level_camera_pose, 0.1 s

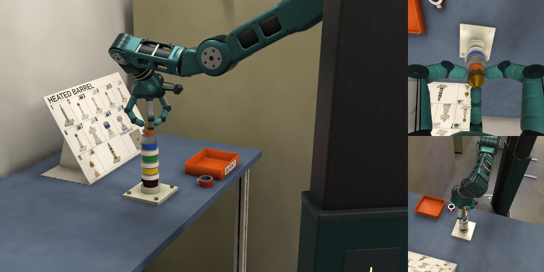R -154 445 1396, 0 100 0, -76 0 -65, 30, tips 0 -23 136, 20 12 136, -20 12 136. Base. Camera 652, 0 32 95, 100 0 0
R461611599500600500424500435030t500500500i500500500m500500500 B500500500

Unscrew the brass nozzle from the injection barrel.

R461611599500600500426500433024t500504500i497499500m503498500
